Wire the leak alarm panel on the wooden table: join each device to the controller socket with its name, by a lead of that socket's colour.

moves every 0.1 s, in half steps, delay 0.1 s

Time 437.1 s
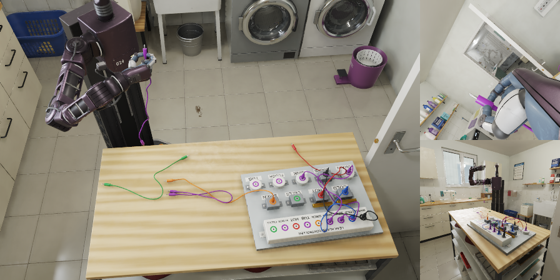C552 R445697498518492598598500481001t516528590i515547592m506538552r491536547l482535542e362746476

B542551500
B540548501
B535543501
R498498504 B531537500
Rt500507497 B526532500
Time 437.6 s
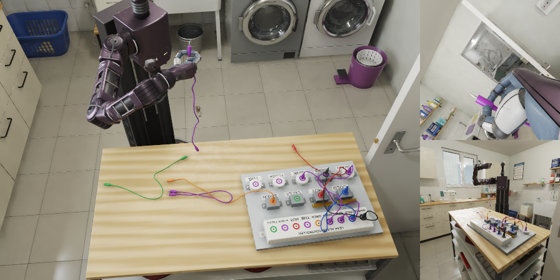C552 R480698500518492598598500482001t516528590i515547592m506538552r491536547l482535542e396746478

B521526500
B515519500
B510512500
hold
hold
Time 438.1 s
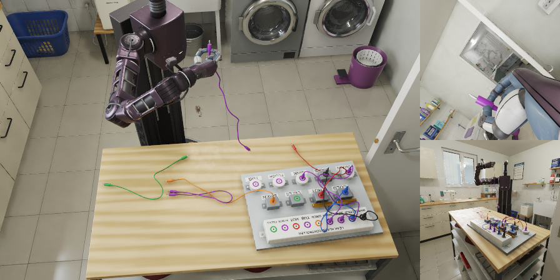C552 R493697501518492598598500482001t515528590i515547592m506538552r491536547l482535542e412746479

hold
hold
hold
hold
hold
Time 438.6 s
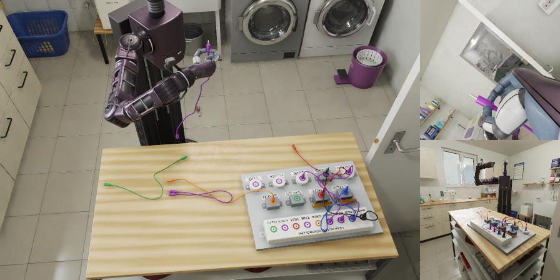C552 R492697501518492598598500482001t515528590i515547592m506538552r491536547l482535542e413746479

hold
hold
hold
hold
R503508505e500510500
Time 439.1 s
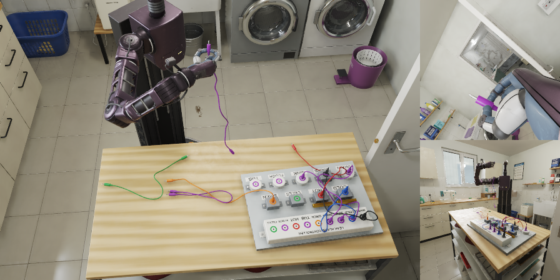C552 R492697501518492598598500482001t515528590i515547592m506538552r491536547l482535542e413746479

R500520504e500522500
R500532504e500534500
R499540503e500542500
R500552504t500507497i502492495e496550500
R500558504e496554500
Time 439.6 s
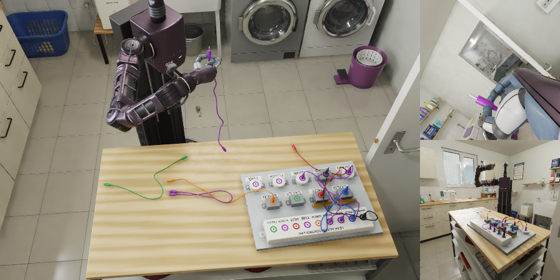C552 R493705501518492598598500482001t515528590i515547592m506538552r491536547l482535542e413752479

R500554504e496552500
R499548503e500550500
R499544503e500546500
R502544503e500544500
R502544503e500544500
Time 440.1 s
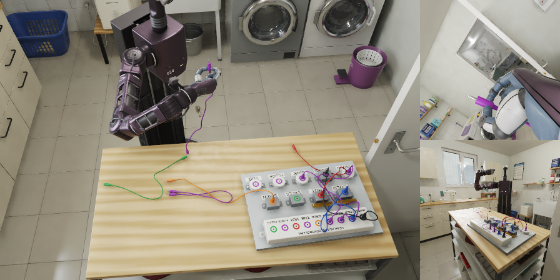C552 R492718501518492598598500482001t515528590i517547591m506538552r491536547l482535542e412765479

R500542504e500544500
R500540504e500542500
R500538504e500540500
R500538504e500540500
R499540503e497540499
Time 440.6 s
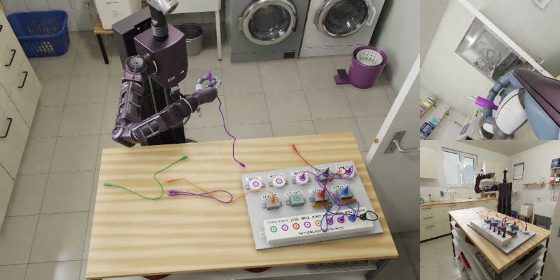C552 R493728501518492598598500482001t515528590i517547591m506538552r491536547l482535542e412775479

R499544503e497544499
R499546503e500548500
R500542504e500546500
R500542504e500544500
R502542503e500542500
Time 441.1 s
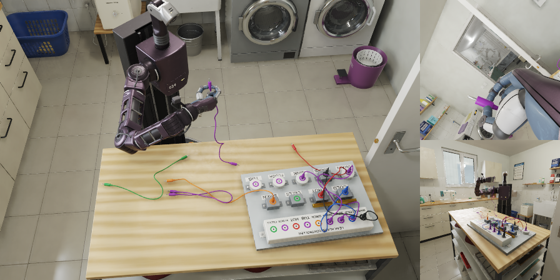C552 R493739501518492598598500482001t515528590i517547591m506538552r491536547l482535542e412786479

R502540503e500540500
R500532504e500536500
R499522503e502528499
R499510503
hold
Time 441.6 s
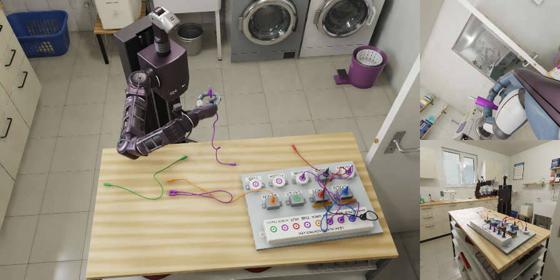C552 R493747501518492598598500482001t515528590i517547591m506538552r491536547l482535542e413795479

hold
hold
hold
hold
hold
